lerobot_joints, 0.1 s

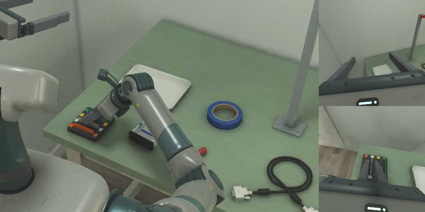R joints 51 3 -49 80 -120 73 -28, 668 175 52, 12 67 -74, 98 -17 0, 21. L joints 60 60 -32 138 45 -66 -133, 632 249 441, 91 -36 -19, -37 -93 0, 128. Torso joints 736. Camera -416 -389 1148, 72 22 -66, 31 -95 2
{"right_j1.pos": 50.9, "right_j2.pos": 3.1, "right_j3.pos": -48.8, "right_j4.pos": 79.6, "right_j5.pos": -119.8, "right_j6.pos": 73.2, "right_j7.pos": -27.7, "right_grip.pos": 16, "left_j1.pos": 59.6, "left_j2.pos": 59.8, "left_j3.pos": -31.6, "left_j4.pos": 137.6, "left_j5.pos": 45.0, "left_j6.pos": -65.9, "left_j7.pos": -132.7, "left_grip.pos": 100, "t1.pos": 735.6}

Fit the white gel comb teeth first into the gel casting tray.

{"right_j1.pos": 50.3, "right_j2.pos": 2.8, "right_j3.pos": -49.1, "right_j4.pos": 78.3, "right_j5.pos": -120.1, "right_j6.pos": 72.0, "right_j7.pos": -28.6, "right_grip.pos": 16, "left_j1.pos": 59.6, "left_j2.pos": 59.8, "left_j3.pos": -31.6, "left_j4.pos": 137.6, "left_j5.pos": 45.0, "left_j6.pos": -65.9, "left_j7.pos": -132.7, "left_grip.pos": 100, "t1.pos": 735.6}
